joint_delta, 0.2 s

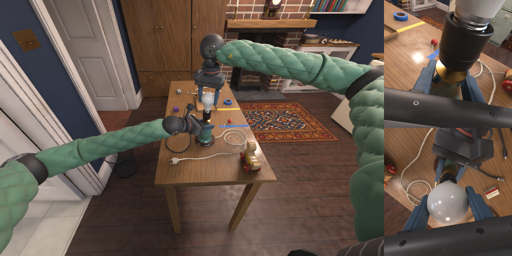R joints 93 52 -83 115 -85 98 -78, 698 -220 243, 0 0 -100, 62 79 0, 58. L joints 66 25 -83 110 -134 26 -157, 704 -237 105, 29 -89 -34, -95 -31 -1, 40. Torso joints 592. Camera 147 -22 580, 74 -17 -65, -22 -97 0

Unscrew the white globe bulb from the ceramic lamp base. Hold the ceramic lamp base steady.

R496499506499500503220494 L499500499499500498499490 T501
